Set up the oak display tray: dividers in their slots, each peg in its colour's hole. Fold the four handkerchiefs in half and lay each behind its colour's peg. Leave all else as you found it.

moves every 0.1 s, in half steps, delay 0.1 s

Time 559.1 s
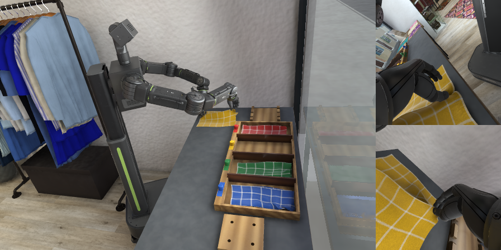C529 R541691623500600501527499596000t513537602i517549605m503551604r489546602l476548592e486636547 L492697633500600500527500596029t513483605i517444606m504439605r490441602l477438592e447638703

L492506474t500495500i500506500m500505500r500505500l500505500
L490510476t500494500i500506500m500505500r500505500l500505500
L492512477t500494500i500506500m500505500r500505500l500506500
L492516480t500494500i500507500m500505500r500505500l500506500
L493518485t500494500i500507500m500505500r500505500l500506500
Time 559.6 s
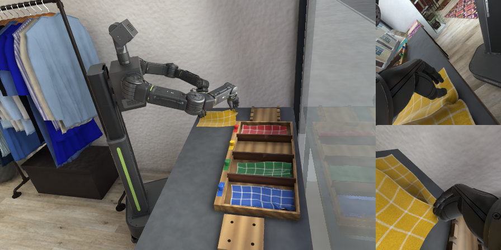C529 R541691623500600501527499596000t513537602i517549605m503551604r489546602l476548592e486636547 L491698628500600500527500596013t513475605i517453606m504447605r490449602l476447592e448640701

L495520489t500494500m500505500r500505500l501506500
L495520494t500494500m500505500r500505500l501506500
L496520495t500494500m500505500r500505500l500505500
L497518498t500494499m500505500
L498516499t500494498i500501499m500501499
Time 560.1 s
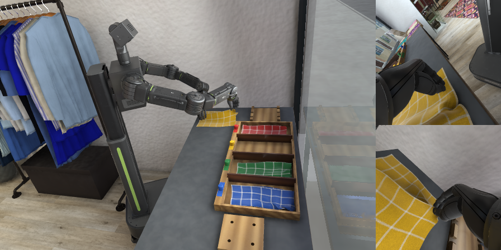C529 R541691623500600501527499596000t513537602i517549605m503551604r489546602l476548592e486636547 L490703627500600500527500596000t512468605i517459605m504455606r490457602l477456592e448642699

L497514500t501493498m500501499e505502494
L497512500i500502499
L497508500t501493498
L498506499
L498504499
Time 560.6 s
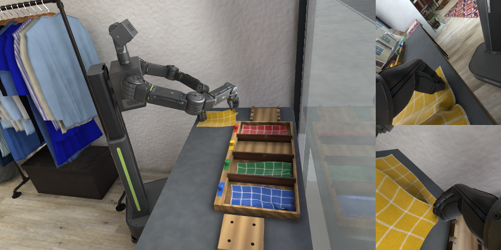C529 R541691623500600501527499596000t513537602i517549605m503551604r489546602l476548592e486636547 L490705627500600500527500596000t512466605i518459605m504456605r490458602l476456592e448642698

L498504499
Lt502488496i499508497m500502500r500504500l501504500
Lt503481492i499511495m500503498
Lt503480492i499511495m500503498
hold
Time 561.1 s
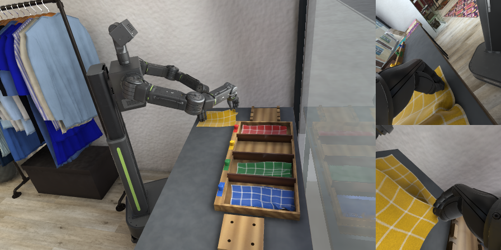C529 R541691623500600501527499596000t513537602i517549605m503551604r489546602l476548592e486636547 L490706627500600500527500596000t510465604i514459605m504458604r490461602l477460592e448642698

L498502496
L497502493
L497502490
L498502489
L498502486
L496502485
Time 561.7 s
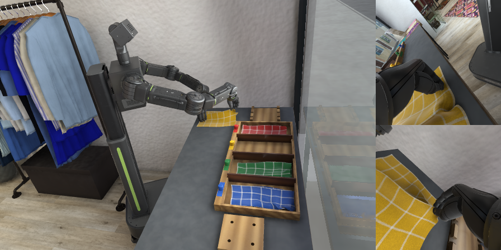C529 R541691623500600501527500596000t513537602i517549605m503551604r489546602l476548592e486636547 L490706626500600500527500596000t510464604i514459605m504457604r490462602l477460592e449643698

L496502485
L496502485
L496502485
L494502484
L494502484
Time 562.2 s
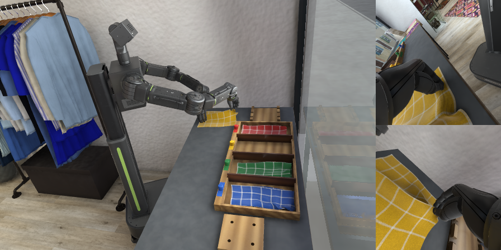C529 R541691623500600501527500596000t513537602i517549605m503551604r489546602l476548592e486636547 L490706623500600500527500596000t510464604i514459605m504457604r490462602l477460592e450643696

L494502484
L496502485
L496502485
L496502485
L495502486
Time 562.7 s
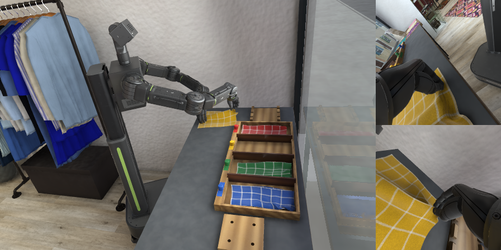C529 R541691623500600501527500596000t513537602i517549605m503551604r489546602l476548592e486636547 L490706621500600500527500596000t510464604i514459605m504457604r490462602l477460592e450643695

L495502486
L495502486
hold
L496502492
hold
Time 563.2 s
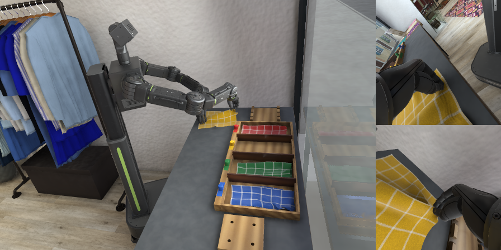C529 R541691623500600501527500596000t513537602i517549605m503551604r489546602l476548592e486636547 L489706619500600500527500596000t510464604i514459605m504457604r490462602l477460592e451643694

L496502495
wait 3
L497502498
L497502500
L498502503
L498502506
L499502509
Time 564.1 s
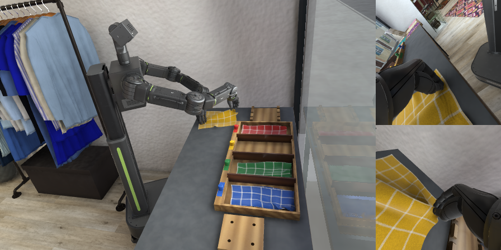C529 R541691623500600501527499596000t513537602i517549605m503551604r489546602l476548592e486636547 L489706619500600500527500596000t509464604i514459605m504457604r490462602l477460592e451644694

L499502509
L499502512
L499502514
L498502516
L498502516
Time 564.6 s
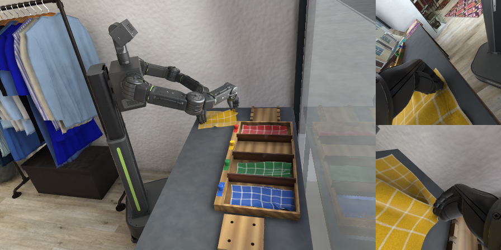C529 R541691623500600501527499596000t513537602i517549605m503551604r489546602l476548592e486636547 L490706620500600500527500596000t509463604i514458605m503456604r490462602l477460592e450644695

L499502514
L499502514
L501502513
L499502512
hold
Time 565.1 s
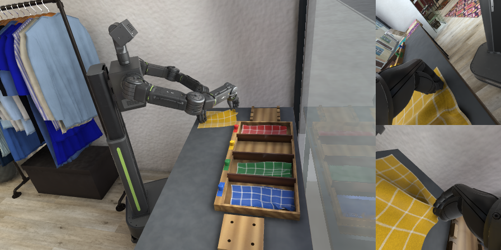C529 R541691623500600501527499596000t513537602i517549605m503551604r489546602l476548592e486636547 L490706623500600500527500596000t509463604i514458605m503456604r490462602l477460592e449643696

hold
hold
hold
L498502506
L499502509
L497502510
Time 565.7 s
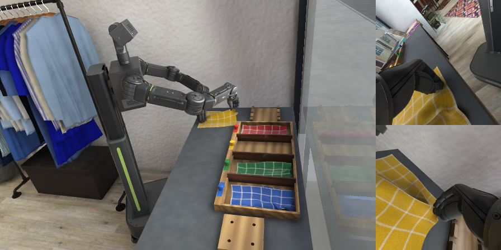C529 R541691623500600501527499596000t513537602i517549605m503551604r489546602l476548592e486636547 L490706623500600500527500596000t509463604i514458605m503456604r490462602l477460592e449643697

L497502510
L497502510
L499502512
L499502512
L499502512
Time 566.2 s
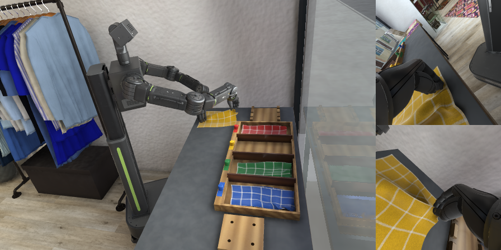C529 R541691623500600501527499596000t513537602i517549605m503551604r489546602l476548592e486636547 L490706625500600500527500596000t509463604i514458605m503456604r490462602l477460592e448643698

L497502510
L499502509
hold
hold
hold
hold
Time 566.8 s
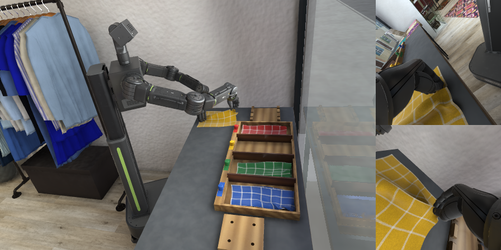C529 R541691623500600501527499596000t513537602i517549605m503551604r489546602l476548592e486636547 L490706626500600500527500596000t509463604i514458605m503456604r490462602l477460592e448643698

hold
L499502502
L498502499
L496502495
L497500490
L497500488
L497500483
R497498498 L497500480
L496502478e512498487
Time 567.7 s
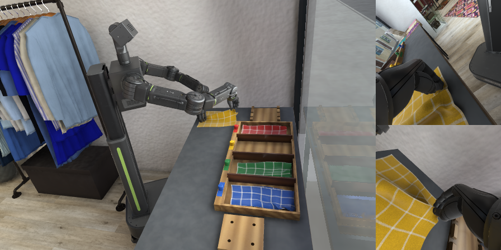C529 R541691623500600501527500596000t513537602i517549605m503551604r489546602l476548592e486636547 L490706625500600500527500596000t509463604i515459605m503456604r490462602l477460592e449643697

L496502478
L496502478
L495500479
L495500479
L497502480
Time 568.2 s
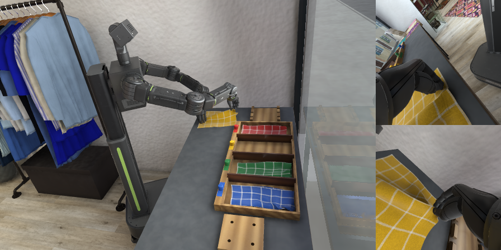C529 R541691623500600501527500596000t513537602i517549605m503551604r489546602l476548592e486636547 L489706621500600500527500596000t509463604i515459605m503456604r490462602l477460592e450643695

L497502483
L498502486
L497502488
hold
L497500493
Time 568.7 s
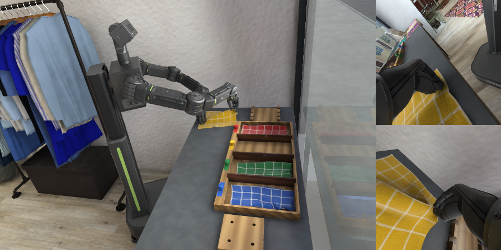C529 R541691623500600501527500596000t513537602i517549605m503551604r489546602l476548592e486636547 L489706618500600500527500596000t509463604i515459605m503456604r490462602l477460592e451643694

L498498496
L498494499
L497490500
L499484504
L500476510
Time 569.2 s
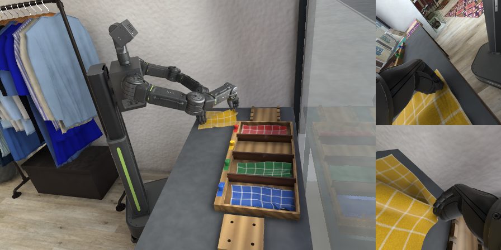C529 R541691623500600501527499596000t513537602i517549605m503551604r489546602l476548592e486636546 L489705618500600500527500596000t509463604i515459605m503456604r490462602l477460592e451643694

L504470518
L506470529
L507472537i502509496r500496500l500497500
L509480546l500496500
L511486553r500497500
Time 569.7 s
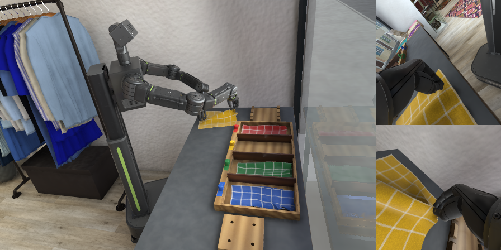C529 R541691623500600501527499596000t513537602i517549605m503551604r489546602l476548592e486636546 L490700623500600500527500596000t509462604i516459605m503456604r490460602l477459592e450640698

L512494555t503493497i501504499m500502500
L512500555t502499499i501501500m500500501
L511508550
L510512544m500501500
L507516535m500501499
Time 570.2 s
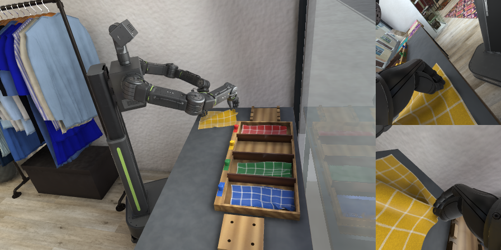C529 R541691623500600501527499596000t513537602i517549605m503551604r489546602l476548592e486636546 L493699633500600500527500596000t511463604i519458606m503455605r490458602l477456592e447640702

L504518525
L503518517e501500498
L500516510i499502499
L499510504
Lt502497499
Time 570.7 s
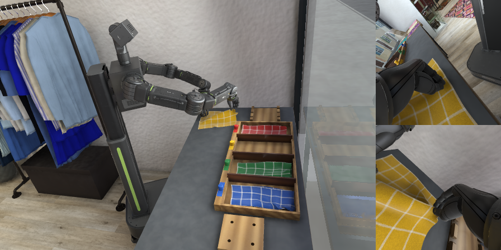C529 R541691623500600501527499596000t513537602i517549605m503551604r489546602l476548592e486636547 L494703638500600500527500596000t511464604i518458605m503456605r490458602l477456592e446640703

hold
hold
hold
L496494495
L495490489
L492486480
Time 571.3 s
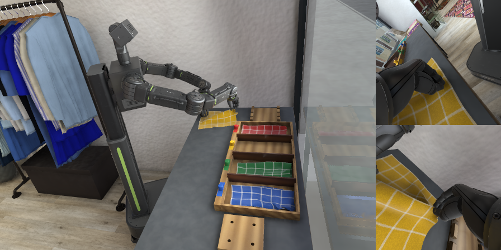C529 R541691623500600501527499596000t513537602i517549605m503551604r489546602l476548592e486636547 L494703637500600500527500596000t511464604i518458605m503456605r490458602l477456592e447640703

L491486469
L488490459
L486496455
L487504456
L488510462
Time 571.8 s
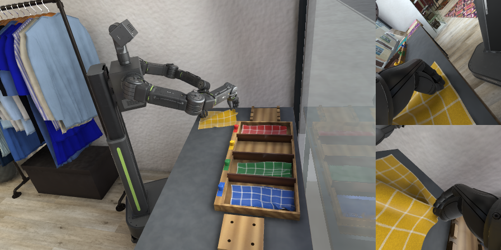C529 R541691623500600501527499596000t513537602i517549605m503551604r489546602l476548592e486636547 L492702630500600500527500596000t511464604i518458605m503456605r490458602l477456592e448640700

L491514471
L492514480
L494514488t502494498i500507498m500502500r500504500l500503500
L496512495t503488495i499511496m500503499l500504500
L497510498t503483493i498512495m500504498
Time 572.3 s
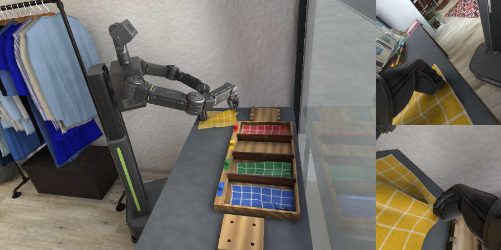C529 R541691623500600501527499596000t513537602i517549605m503551604r489546602l476548592e486636547 L491705626500600500527500596000t511463603i520460605m503456605r490461602l477459592e449642698

L498508499t504484493i497511495
L498506499i496508496m501504498
Li498508496
Lt505487495
hold
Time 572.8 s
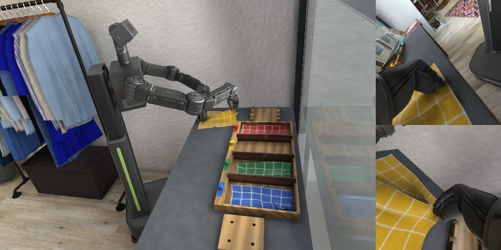C529 R541691623500600501527499596000t513537602i517549605m503551604r489546602l476548592e486636547 L491706626500600500527500596000t510459602i517463604m503455605r490462602l477460592e449643697

L496502502
L498502503
L498502506
L499502509
L497502510
L499502512
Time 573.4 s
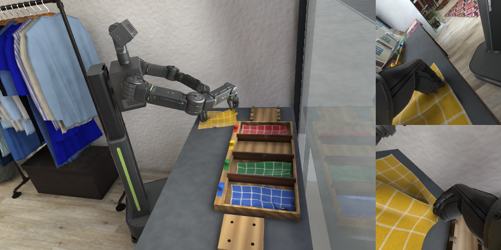C529 R541691623500600501527499596000t513537602i517549605m503551604r489546602l476548592e486636547 L491706626500600500527500596000t509459602i516463604m503454606r490462602l477460592e449643698

L498502513
L498502513
L498502513
L499502512
L499502512
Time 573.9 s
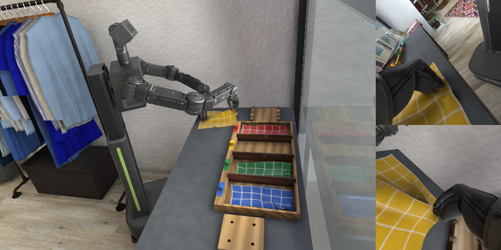C529 R541691623500600501527499596000t513537602i517549605m503551604r489546602l476548592e486636547 L491706628500600500527500596000t509458602i516463604m503453606r490462602l477460592e448643699

L500502510
hold
hold
hold
hold
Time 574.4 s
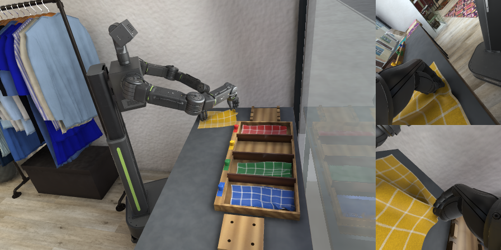C529 R541691623500600501527499596000t513537602i517549605m503551604r489546602l476548592e486636547 L492705629500600500527500596000t509458602i516463604m503453606r490462602l477460592e448643699

hold
L498500503
L499496502
L499492502
L499486502
L499478504
L500472507
L504474518
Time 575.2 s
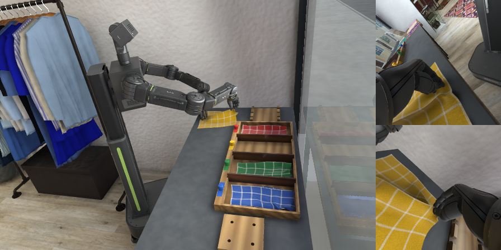C529 R541691623500600501527499596000t513537602i517549605m503551604r489546602l476548592e486636547 L492703630500600500527500596000t509459602i516463604m503454606r490462602l477460592e448641700

L507478527e503482510
L510486537t505491496i501503498m500505497r500496500l500496500
L512494538t504501500i502498501m500502499
L508504533t503502500
L507512527
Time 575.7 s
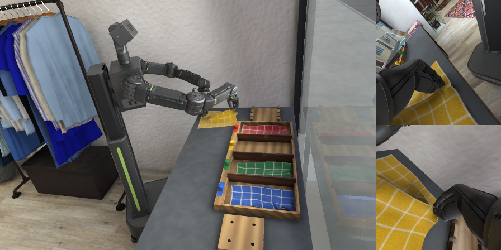C529 R541691623500600501527499596000t513537602i517549605m503551604r489546602l476548592e486636547 L494700637500600500527500596000t510459602i518461604m503454606r490458602l477457592e447639703

L502516518i501499500
L500516510t502501500
L498514503
L498512499t501500500
L498512496i501497501
